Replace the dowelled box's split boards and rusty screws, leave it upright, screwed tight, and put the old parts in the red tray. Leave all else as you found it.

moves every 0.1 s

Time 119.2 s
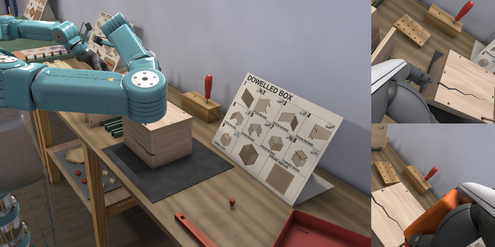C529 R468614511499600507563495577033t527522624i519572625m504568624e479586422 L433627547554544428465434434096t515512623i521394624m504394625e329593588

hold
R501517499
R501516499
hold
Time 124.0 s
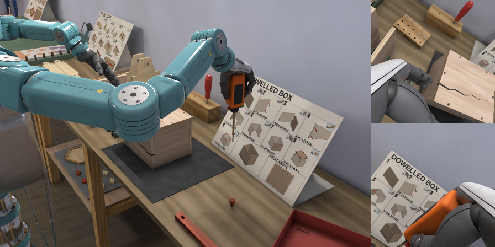C529 R538612482506598518586486550034t524521624i520572625m504569624e476586403 L433627547554544428465434434096t515512623i521394624m504394625e329593588

R533512460497507496500
R533512461497507495500e496499488
R533512461498507495500e496498489
R531512459497507495500
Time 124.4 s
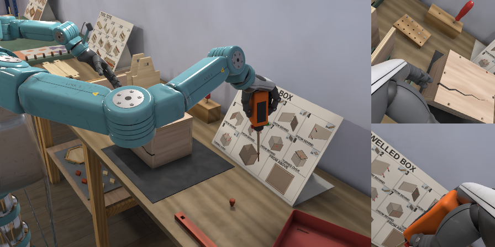C529 R553618466514598513589482541034t525522624i520572625m504569624e474586398 L433627547554544428465434434096t515512623i521394624m504394625e329593588

R528513457496506496500
R524514455495506496500
R521512454495506495500
R518513452494506495500
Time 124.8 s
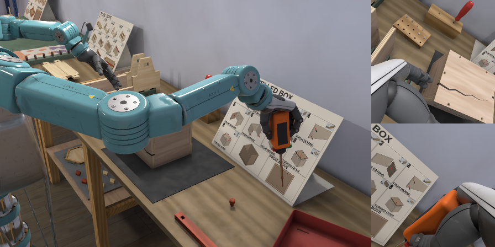C529 R563624446521598505591479535034t526522624i520572625m504569624e472587394 L433627547554544428465434434096t515512623i521394624m504394625e329593588

R517513452494506495500
R516515452494506496500
R516517454494505496500
R516520454494505496500
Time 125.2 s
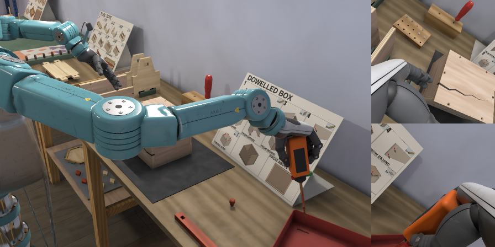C529 R570631426526596494593476530034t526522624i520572625m504569624e470587390 L433627547554544428465434434096t515512623i521394624m504394625e329593588

R515524458495505496500
R511534469496504497500
R507542482497502498500
R503534492
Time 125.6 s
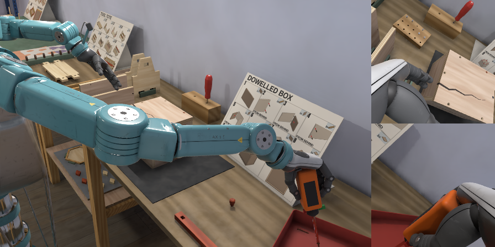C529 R574646414529595488593475527034t526522624i520572625m504569624e470591391 L433627547554544428465434434096t515512623i521394624m504394625e329593588

R500520498500501499500
R499510500
R499512499
R501511499
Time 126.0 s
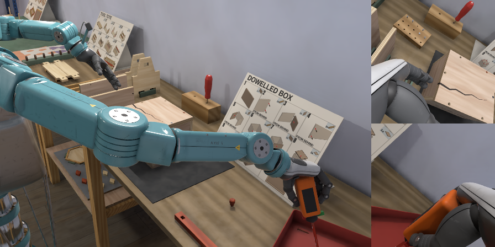C529 R574649413531594488593473526034t526522624i520572625m504569624e470594392 L433627547554543428465434434096t515512623i521394624m504394625e329593588

hold
hold
hold
hold
